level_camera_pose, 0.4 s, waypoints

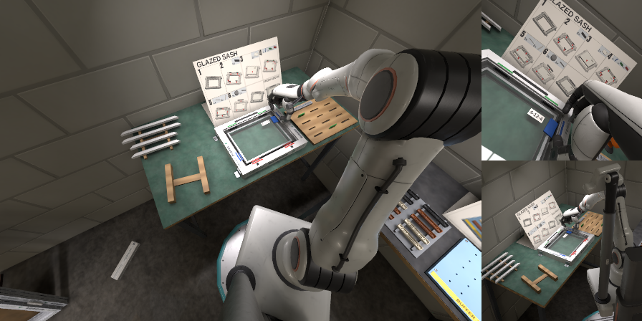R 176 635 611, -5 100 3, -51 -5 86, 34, tips 21 28 161, 22 105 162, 9 62 106, -14 57 94, -30 56 85. Base. Camera 698, 0 87 48, 100 0 0
R544659403495600503449495586034t500500500i500500500m500500500r500500500l500500500 B500500500

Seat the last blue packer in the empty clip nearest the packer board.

R544653402499600495465504594031t501503499i500497499
